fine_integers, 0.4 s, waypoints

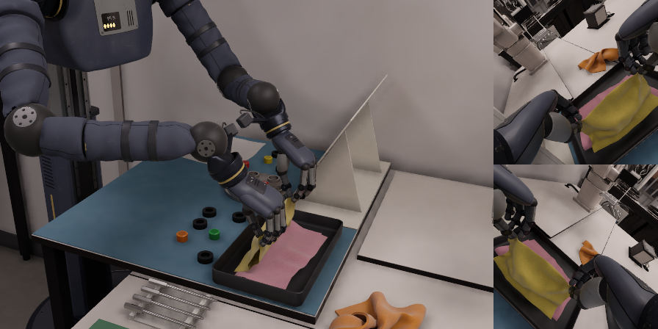R 629 -136 104, -7 9 -99, 92 39 -3, 0, tips 15 41 122, 21 54 124, 4 56 124, -13 52 121, -27 54 109. L 594 33 104, -2 -9 -100, -100 -3 2, 0, tips 15 -43 122, 21 -57 125, 4 -56 124, -13 -52 122, -28 -54 109. Base. Camera 1121 -927 670, -51 75 -41, 82 57 2
62855,-13648,10362,-16800,-25241,-628,0,1514,4056,12236,2091,5411,12448,396,5551,12437,-1259,5179,12142,-2700,5395,10911,59370,3315,10419,21989,-21319,734,0,1503,-4272,12250,2072,-5691,12469,395,-5632,12447,-1260,-5185,12186,-2782,-5441,10948,0,0,0

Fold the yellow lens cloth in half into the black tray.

63582,-13526,9781,-16822,-25263,-503,0,1556,4507,12086,2052,4940,12276,401,5478,12379,-1259,5173,12143,-2707,5389,10912,60019,3430,9817,21907,-21233,677,0,1621,-4778,12083,2037,-5178,12288,405,-5472,12374,-1261,-5179,12187,-2773,-5476,10949,2,0,-1
